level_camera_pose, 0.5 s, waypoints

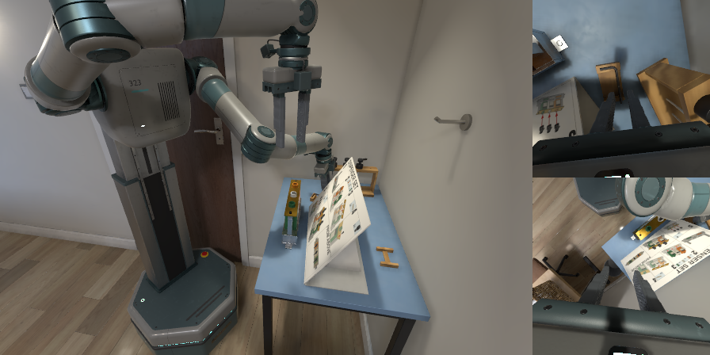R 58 213 581, 0 100 0, 85 -1 53, 52. L 273 614 984, 19 98 8, 47 -17 86, 26. Base. Camera 1431, -1 48 88, 100 1 0
R514553395500600500585499553052 L568653496519598508547483586026 B500500500

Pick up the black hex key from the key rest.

L569661496
